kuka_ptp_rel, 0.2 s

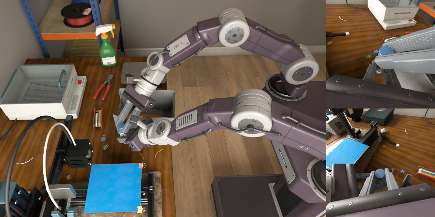R joints 2 54 74 -116 -32 86, 669 -79 132, 52 47 -71, 67 -75 0, 26. L joints -19 65 70 105 13 -116, 671 -78 70, 62 -43 -66, -57 -82 0, 23. Torso joints 604. Camera 548 478 849, -3 -66 -75, -100 4 1

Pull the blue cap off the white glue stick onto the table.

R: GRIP(14.4)
L: PTP_REL {A1 0.03, A2 2.26, A3 -1.23, A4 4.36, A5 0.34, A6 -4.48}
L: GRIP(12.1)
